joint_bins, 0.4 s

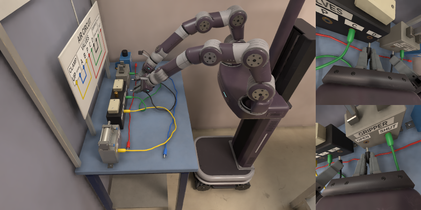R joints 1 13 73 48 81 10 109, 630 -157 61, 69 17 -71, -2 -97 -25, 14. L joints -22 25 61 47 87 0 124, 631 -40 62, 68 -28 -68, 0 -93 38, 14. Torso joints 681. Base. Camera 498 835 787, 1 -72 -70, -100 1 -2

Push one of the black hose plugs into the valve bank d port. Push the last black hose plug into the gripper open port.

128 132 124 128 127 128 129 0 129 132 124 128 128 128 128 1 128 128 128 128
